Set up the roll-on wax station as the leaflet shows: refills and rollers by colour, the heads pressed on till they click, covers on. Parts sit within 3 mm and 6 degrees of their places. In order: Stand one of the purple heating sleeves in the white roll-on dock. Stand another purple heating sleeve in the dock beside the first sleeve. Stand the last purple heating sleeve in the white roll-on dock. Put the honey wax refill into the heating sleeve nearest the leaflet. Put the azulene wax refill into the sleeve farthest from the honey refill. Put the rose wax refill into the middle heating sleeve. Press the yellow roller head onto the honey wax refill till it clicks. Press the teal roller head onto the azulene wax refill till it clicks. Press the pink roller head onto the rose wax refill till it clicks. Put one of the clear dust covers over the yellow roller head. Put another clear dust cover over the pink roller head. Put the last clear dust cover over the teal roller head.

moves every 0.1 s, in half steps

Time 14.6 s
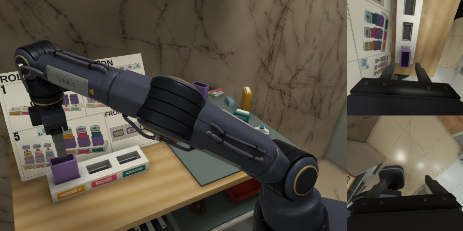C532 R711588425500600500596500472110e692532349 L431615389500600500549500413055e500561351

L502472500
hold
hold
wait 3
L500500498
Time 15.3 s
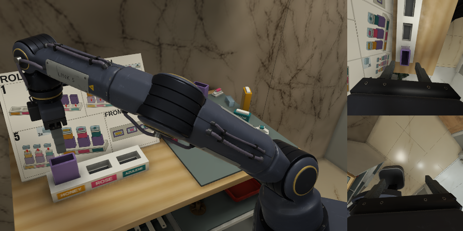C532 R711588425500600500596500472110e692532349 L431612389500600500549500413055e500560352

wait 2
L502498498
hold
Le504490510
Le511480519
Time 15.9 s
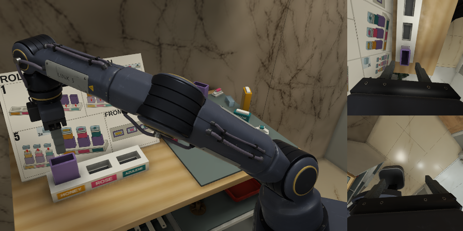C532 R711588425500600500596500472110e692532349 L431612389500600500549500413055e500560353

Le513474525
Le513476527
Le513478527
Le511480529
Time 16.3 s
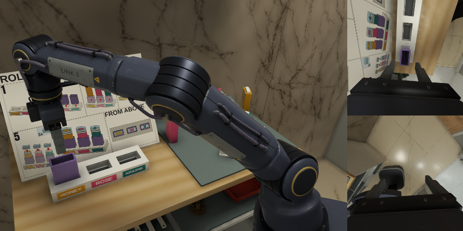C532 R711588425500600500596500472110e692532349 L431612389500600500549500413055e503555358

Le511482529
Le509484530
Le509486528
hold
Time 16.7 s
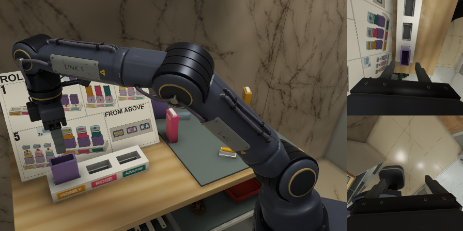C532 R711588425500600500596500472110e692532349 L431612389500600500549500413055e505551364

hold
hold
hold
L504496500502498500500
L504494502502496500500
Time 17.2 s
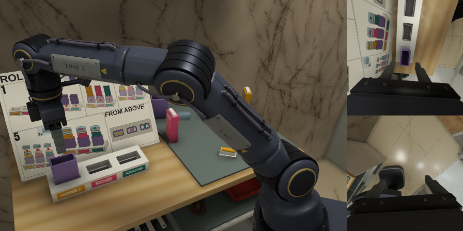C532 R711588425500600500596500472110e692532349 L431612389500600501549500413055e506551365

L506490504502492500500
L508488506504488502500
L512484507506484502500e511488489
L515480511508482502500e513490483
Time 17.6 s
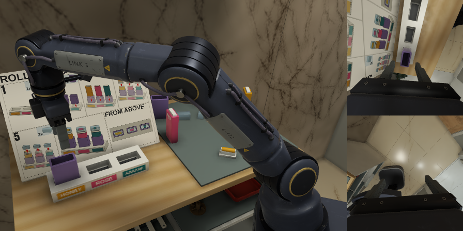C532 R711588425500600500596500472110e692532349 L433609391499600504557504418055e508549364

L517476515510478501500e515488483
L519472519510476501500e519486485
L523468523510472501500e521484485
L527466527510470501500e525482485
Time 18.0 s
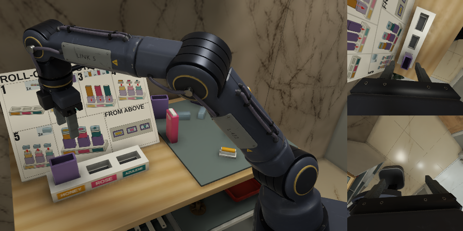C532 R711588425500600500596500472110e692532349 L436605394497600510569509428055e511546361

L531462528512468501500e527480485
L536458534512468499500e529480487
L540458538510466499500e529480489
L544460542510464498500e532480492
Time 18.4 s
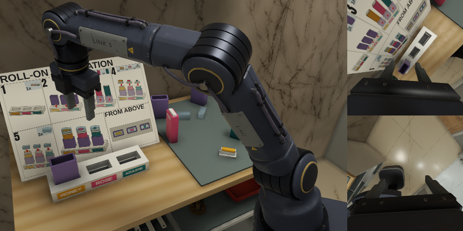C532 R711588425500600500596500472110e692532349 L445595403493598516586515451055e518542358

L548462546510464498500e534480494
L553464549510464498500e536478498
L557468551508464496500e534478502
L561474553506464494500e532480506
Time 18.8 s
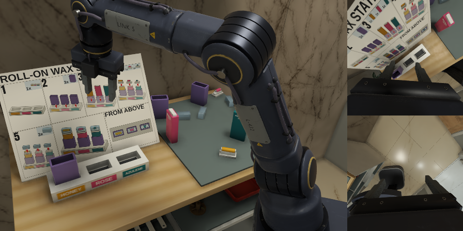C532 R711588425500600500596500472110e692532349 L456588413490597520596515476055e525537357

L565480557504464494500e532482508
L567488555504464494500
L569496555502464492500
L569504555500464492500e527486521
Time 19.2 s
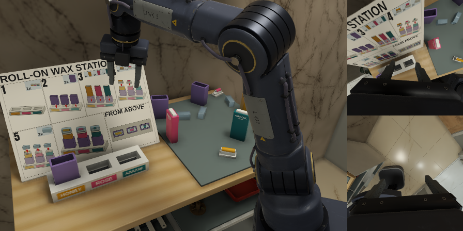C532 R711588425500600500596500472110e692532349 L470587425489598519599510502055e532534359

L569512553498466492500e525486525
L571518549498466490500e523488525
L568524545498468490500e519490525
L564528539496468490500e515494523
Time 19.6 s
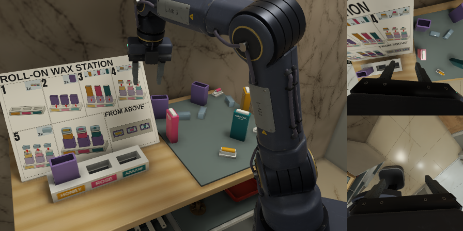C532 R711588425500600500596500472110e692532349 L484591435491599514596505526055e537531364

L562532533494470490500e511494523
L559534527494472492500e509496524
L555536523494472492500e509496522
L549534518494474492500e505498520
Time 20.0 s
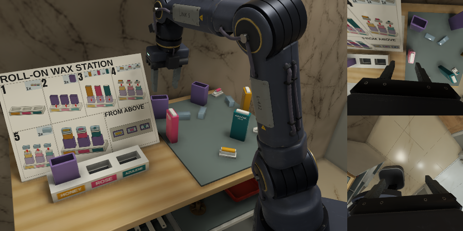C532 R711588425500600500596500472110e692532349 L496599441494600507589502546055e539530369

L547532516494476492500e503500520
L543530512494480492500e501500516
L536528508496482494500e501500514
L532524504496484496500
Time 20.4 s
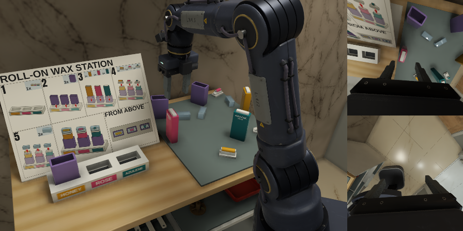C532 R711588425500600500596500472110e692532349 L505605444498600503581500558055e539530373

L526520503496486496500
L520514501498490496500
L514510501498494498500
L508506500498496498500
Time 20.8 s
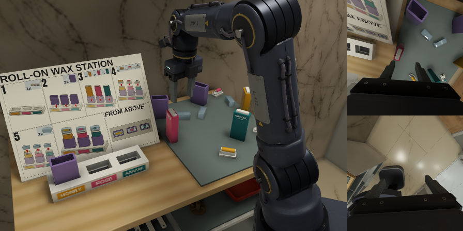C532 R711588425500600500596500472110e692532349 L508608445499600500577500563055e539530374

L504502498
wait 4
L500498496
hold
hold
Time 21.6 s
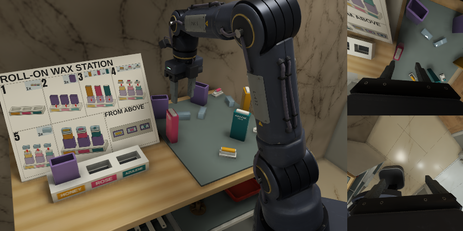C532 R711588425500600500596500472110e692532349 L509608444500600500577500564055e539530375

hold
L507502520500500500503
L514506545500498500500
L522512573500492500500
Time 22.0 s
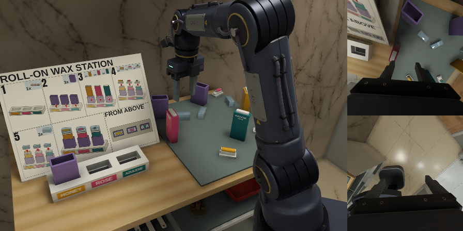C532 R711588425500600500596500472110e692532349 L511609451500600499576500565055e538531378

L529516593502486500500
L533518602502482500500e478526583
L536518610502482500500
L531520609500480500500
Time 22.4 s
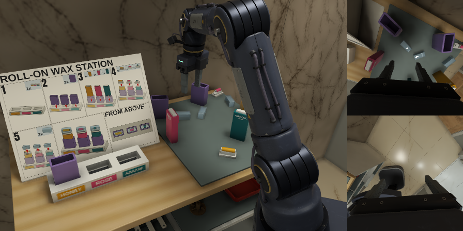C532 R711588425500600500596500472110e692532349 L518614473500600500567500574058e534536396

L533518606500482502500
L533518606502482502500
L533520602502482500500
L529520591502486500500
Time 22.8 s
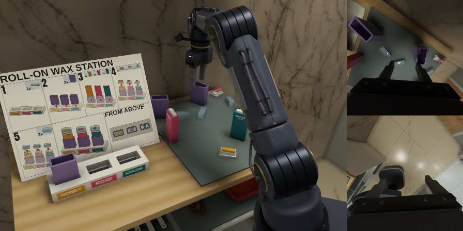C532 R711588425500600500596500472110e692532349 L524617493500600499558501582058e535546416

L524522577502490500500
L517520555502494500500
L510518534
L505512516
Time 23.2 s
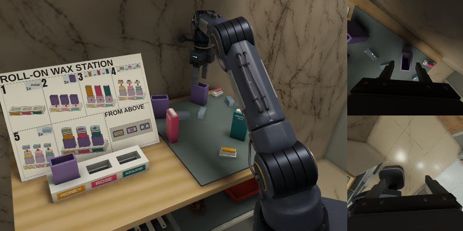C532 R711588425500600500596500472110e692532349 L528622506500600500554500584058e538555428

L502508506
L500502500
hold
L502500498
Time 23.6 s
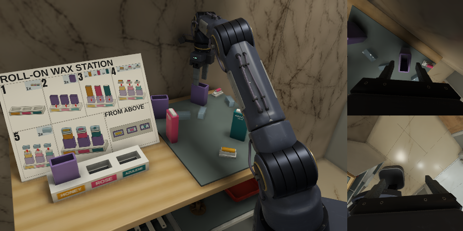C532 R711588425500600500596500472110e692532349 L528623506500600500554500584058e538556429

hold
L502500498
L502512496
L502528494
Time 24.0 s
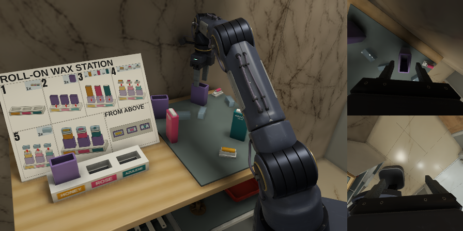C532 R711588425500600500596500472110e692532349 L529625506500600500554500584058e538556429

L502536494
L502534496500502500500
L500526496
L500516498
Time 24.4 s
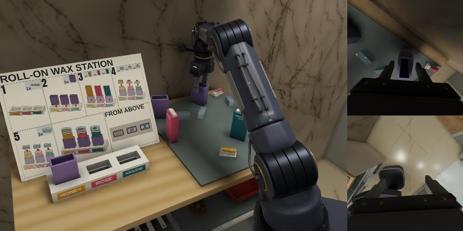C532 R711588425500600500596500472110e692532349 L529632506500600500554500584058e537557430

L500506498
hold
hold
L500498498500500500460
L500498498500500500460
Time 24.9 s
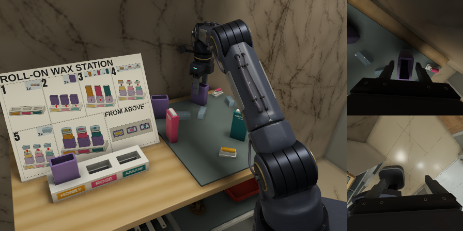C532 R711588425500600500596500472110e692532349 L529633506500600500554500584058e537557430

L500498498500500500460
L500498498502500500460
L502498498502500500462
hold
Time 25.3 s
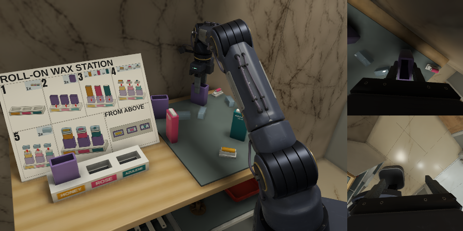C532 R711588425500600500596500472110e692532349 L529633506500600500554500584035e537557429

hold
hold
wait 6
L502488498
L502472498500498500500
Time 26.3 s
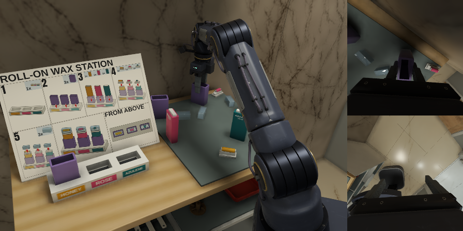C532 R711588425500600500596500472110e692532349 L529632506500600500555500584035e537557429

L500440498
L498416494500496500500
L493400480500490500500
L486398463500484500500
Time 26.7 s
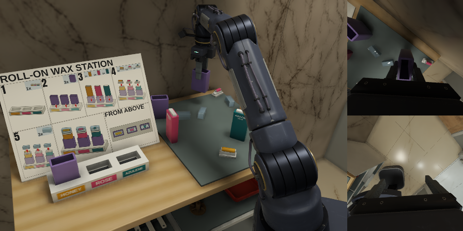C532 R711588425500600500596500472110e692532349 L528617504500600500551500586035e539553427

L475416437500480500500
L466436418500476500500
L459462404500474500500
L455480396500474500500
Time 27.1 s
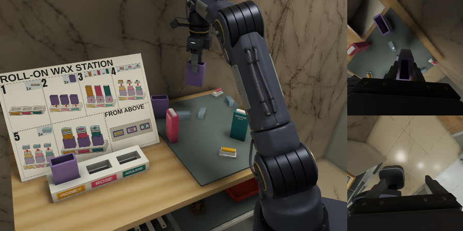C532 R711588425500600500596500472110e692532349 L522603489500600501536499593035e537542412

L453492392498476500500
L457494394498476500500
L453496394498476500500
L451496394500476500500
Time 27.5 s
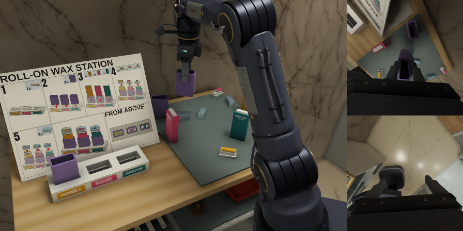C532 R711588425500600500596500472110e692532349 L512602468500600500519500598035e536535393

L447496397500474500500
L445496401500474500500
L441496405500476500500
L437496405498476500500
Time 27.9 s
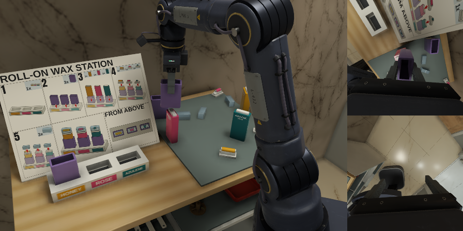C532 R711588425500600500596500472110e692532349 L498602445500600501499499600035e538531379

L431496405498476500500
L427496408500474500500
L423496412500474500500
L422496416500476502500
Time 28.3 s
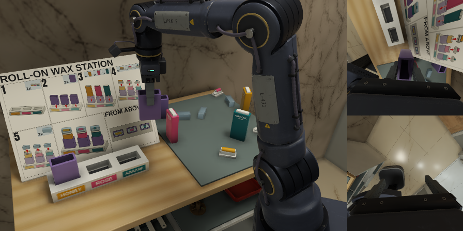C532 R711588425500600500596500472110e692532349 L482602426500600500480500598035e540530374

L418496418500476502500
L418496422500476500500
L414502424498476500500
L414512428498476500500
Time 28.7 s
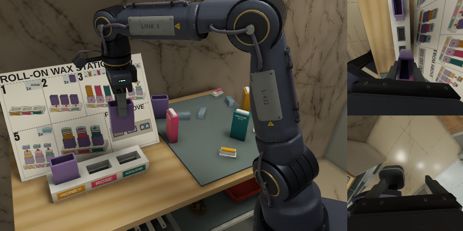C532 R711588425500600500596500472110e692532349 L467601412500600500466500594035e537531380

L423534434500478502500
L433554443500480502500
L454568460500486502500e459526528
L471572475500492500500e467522518
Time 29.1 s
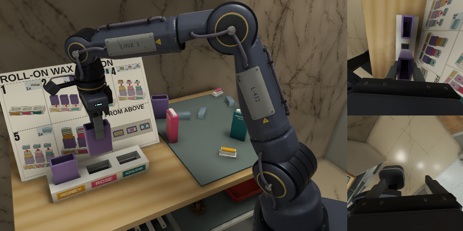C532 R711588425500600500596500472110e692532349 L452614400500600500452500588035e528537389

L487560487500496500500
L498542494
L502520498
hold
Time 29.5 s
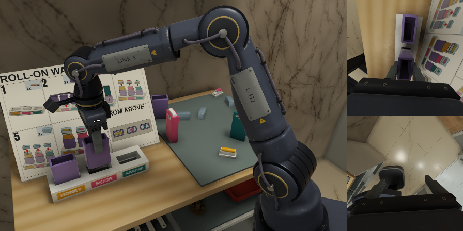C532 R711588425500600500596500472110e692532349 L451622399500600500451500587035e525539391

hold
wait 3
L500508500
L498518500
L500526500500502500500
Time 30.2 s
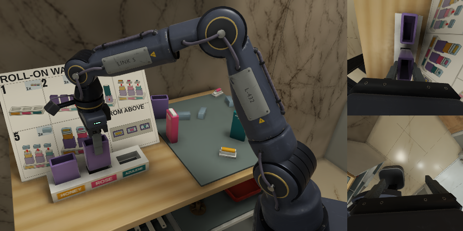C532 R711588425500600500596500472110e692532349 L450624400500600500451500587035e524540392

L500526498
L500524498
L500522498
L502520498
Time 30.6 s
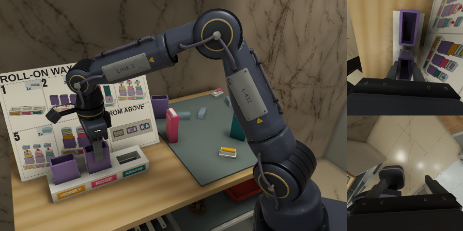C532 R711588425500600500596500472110e692532349 L450630400500600500452500588035e522541393

L502516498
hold
hold
L500502498500500500520
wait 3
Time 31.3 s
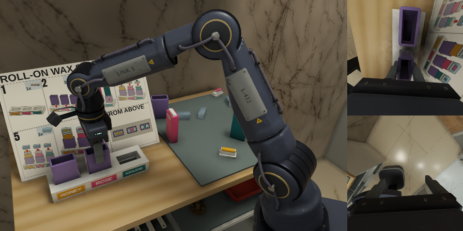C532 R711588425500600500596500472110e692532349 L450631400500600500452500588035e522542394

hold
hold
L504494498
L508478502
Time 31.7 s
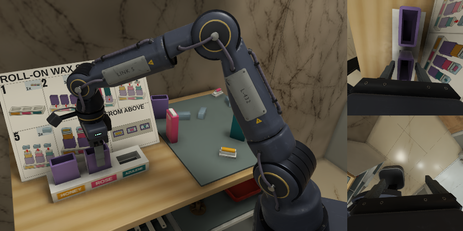C532 R711588425500600500596500472110e692532349 L450632400500600500452500588055e522542394

L516460507
L543448520500500502500
L572448532500502502503
L588460542498506502500
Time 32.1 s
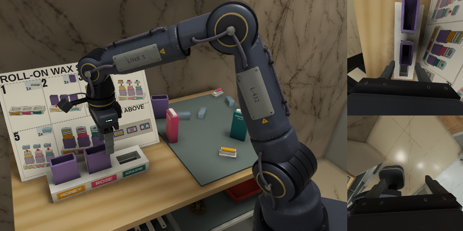C532 R711588425500600500596500472110e692532349 L457624403499600500452500588055e530535388

L596474545496508504500
L596484547496510506500
L596488547498510506500
L597488553498510504500
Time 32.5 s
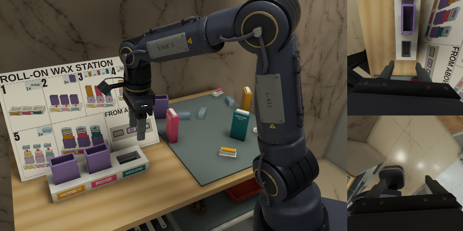C532 R711588425500600500596500472110e692532349 L479618414495600498459500591058e541530373

L593486557498510504500
L583486566498510504500
L576486576498510506500
L558486587496510506500
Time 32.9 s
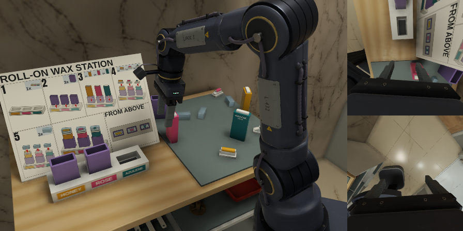C532 R711588425500600500596500472110e692532349 L495616425491600497464500593058e542529368

L541484598496510506500
L515482603498510504500
L495482606500510504500
L473484603500510506500
